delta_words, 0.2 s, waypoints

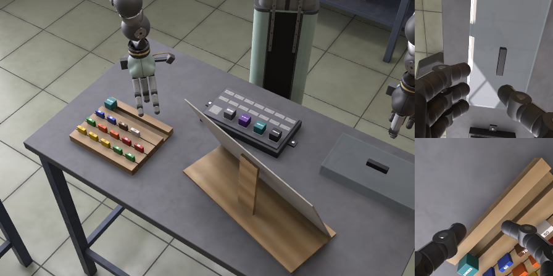R -194 1115 1151, 2 100 -4, 19 -4 -98, 37, tips 0 -28 145, 23 102 129, 0 26 147, -23 103 129. L 478 1019 919, 4 100 6, -54 7 -84, 29, tips 0 24 145, 23 -23 147, 0 -23 147, -23 -23 147. Base. Camera 2075, -1 76 66, 100 1 0

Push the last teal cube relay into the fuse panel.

R left 37 away 5 tipaway 1 cw 15 close 1t500499500i500499501m500500500r500499500 L right 0 open 1t500500500i500500500m500500500r500500500 B500500500
